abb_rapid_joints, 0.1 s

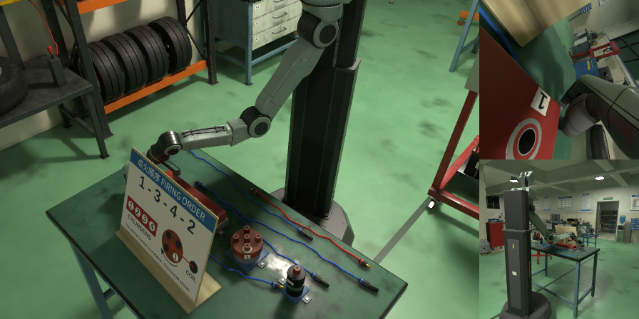R joints 38 32 68 -23 -58 -11, 602 -505 819, -25 -42 -87, 85 -52 1, 1, tips 19 43 147, 21 72 149, 8 54 76, -14 51 68. Torso joints 623. Base. Camera 1470 389 1920, -68 -35 -64, -45 90 -1
MoveAbsJ [37.5,31.5,67.6,-22.6,-58.2,-11.5], vmax, fine, tool0;
g_MoveTo 1.2;
Set_thumb [19.3,42.8,147.1];
Set_index [21.3,72.3,148.7];
Set_middle [8.5,53.9,75.8];
Set_ring [-13.5,51.1,67.8];
Set_torso [622.5];
Set_base [0.0,0.0,0.0];

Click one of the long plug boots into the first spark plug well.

MoveAbsJ [38.6,32.4,72.2,-18.6,-64.0,-12.4], vmax, fine, tool0;
g_MoveTo 0.4;
Set_thumb [22.3,65.2,138.5];
Set_index [25.4,49.8,140.0];
Set_middle [8.4,54.0,75.7];
Set_ring [-13.5,51.6,67.2];
Set_base [0.1,0.0,0.0];
